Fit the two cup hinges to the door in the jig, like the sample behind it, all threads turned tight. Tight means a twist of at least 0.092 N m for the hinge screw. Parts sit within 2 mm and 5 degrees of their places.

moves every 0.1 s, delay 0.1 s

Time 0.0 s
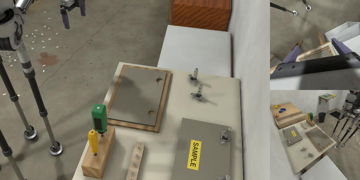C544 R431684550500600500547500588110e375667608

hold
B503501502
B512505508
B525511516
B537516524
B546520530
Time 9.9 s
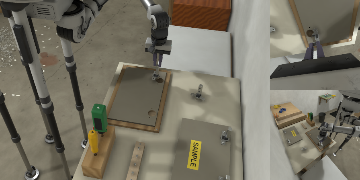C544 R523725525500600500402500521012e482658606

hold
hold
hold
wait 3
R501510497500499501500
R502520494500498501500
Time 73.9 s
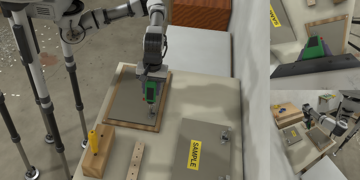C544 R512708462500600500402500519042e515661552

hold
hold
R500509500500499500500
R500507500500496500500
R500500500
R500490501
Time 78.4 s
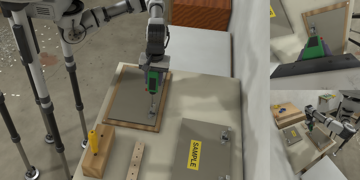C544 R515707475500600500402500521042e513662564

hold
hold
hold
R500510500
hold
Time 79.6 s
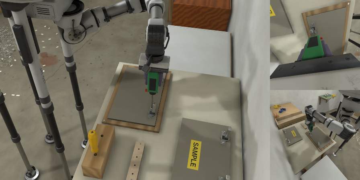C544 R515708475500600500402500519042e513663565

R500507500500496501500
R500500500
R501490501
R501482508500500500500
R503478518500501499500
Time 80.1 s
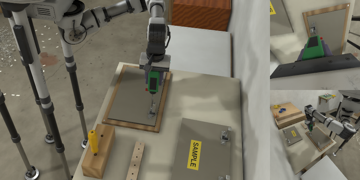C544 R516705475499600500401499516042e512662565

R505482531500503500500
R509487542500504500500e480490538
R510493548e475490543
R509495550500501500500
R509498546
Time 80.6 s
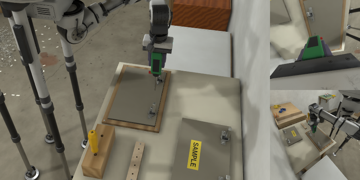C544 R519698495500600500402500520042e504657581

R509500541e477500531
R507502531e478490522
R504502521501501500500e484492515
R502503511e492498508
R501503506500500500500
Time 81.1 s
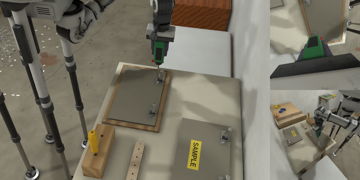C544 R523699512500600500402500521042e493657596

hold
R500500500
hold
hold
hold
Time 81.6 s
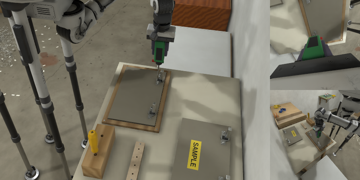C544 R523700513500600500402500521042e492657597

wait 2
R501504500
R501509501
R501510500
R500509500
R500508500
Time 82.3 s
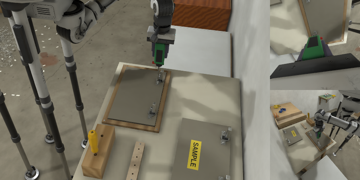C544 R524703513500600500402500521042e492659597

R500507501
R500506500
R500508500
R500509500
R501510500
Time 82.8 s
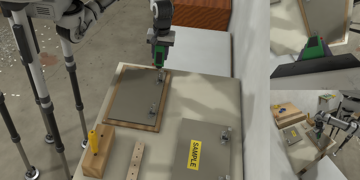C544 R524706513500600500402500521042e492660597

R501511500
hold
R500512499
hold
R500512500
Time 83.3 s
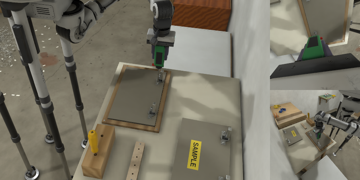C544 R524706513500600500402500521042e492660597

R501513500
hold
R501513499
hold
R500513500
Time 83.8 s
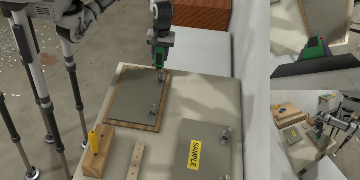C544 R524707513500600500402500521042e493661597

hold
R501513500
hold
hold
hold
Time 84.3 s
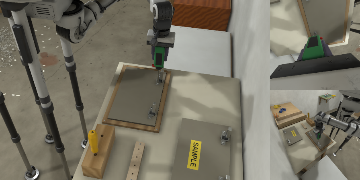C544 R524707513500600500402500521042e492661598

hold
hold
hold
hold
hold
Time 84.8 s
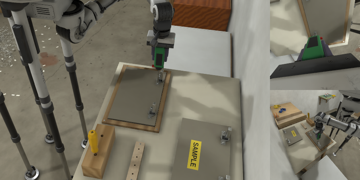C544 R524708513500600500402500520042e493661598

hold
hold
hold
hold
hold
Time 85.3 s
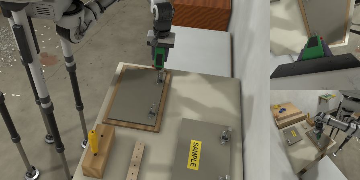C544 R524708513500600500402500519042e492661598

R500509500500499500500
R500507500500497500500
R500499500500497500500
R499490500
R494479504500500500500
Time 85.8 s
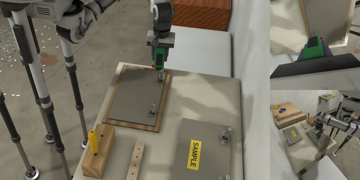C544 R524707513500600500401500515042e492661598

R489474511500502500500
R494478524500503500500
R503485533500504500500
R512495527
R515503514500502500500e495499504
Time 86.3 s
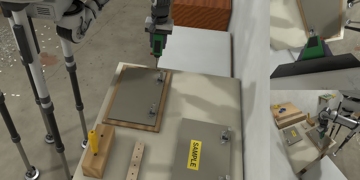C544 R522697524500600500402500520042e485658603

R511507504e497492499
R505506501e496490499
R501503500e498494499
hold
hold
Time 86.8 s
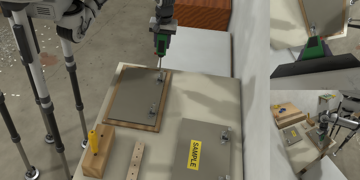C544 R526700526500600500402500521042e483656604

hold
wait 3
R500505500
R500510501
R500511501
R500508500
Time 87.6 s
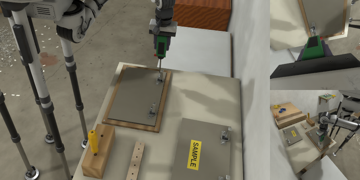C544 R526703526500600500402500521042e483657605

R500507500
R500507500
R500506500
R500507500
R500509500
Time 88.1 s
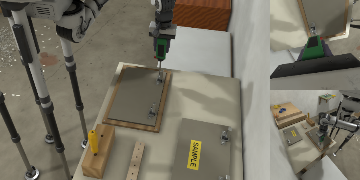C544 R526706526500600500402500521042e483659605

R500510500
R501511500
R501511500
R501511500
R500512500
